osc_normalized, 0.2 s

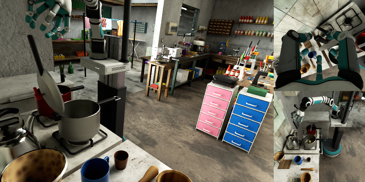R 655 480 511, 60 0 -80, -80 0 -60, 74, tips 0 -45 146, 43 -14 146, 26 36 146, -26 36 147, -42 -13 147. Camera 904 1141 552, -72 -59 -37, -66 75 9

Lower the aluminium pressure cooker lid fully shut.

[0.105, 0.004, -0.071, 0.000, 0.000, 0.000, 0.27, 0.000, 0.041, 0.000, -0.040, 0.013, 0.000, -0.026, -0.039, 0.000, 0.027, -0.034, 0.000, 0.046, 0.013, 0.000]
